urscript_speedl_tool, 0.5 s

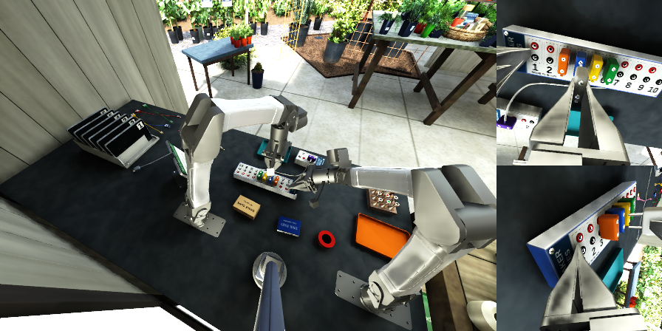R 173 595 359, -74 59 32, -54 -81 24, 0. L 90 531 392, 4 100 1, -92 3 40, 13. Camera 639, 0 79 62, 100 0 0

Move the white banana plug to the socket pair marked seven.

speedl(in_tool([0.000, 0.000, 0.000, 0.00, 0.00, 0.00]), a=5) # right
rq_move(255) # right
speedl(in_tool([0.006, 0.138, 0.017, -0.05, -0.02, -0.03]), a=5) # left
rq_move(245) # left
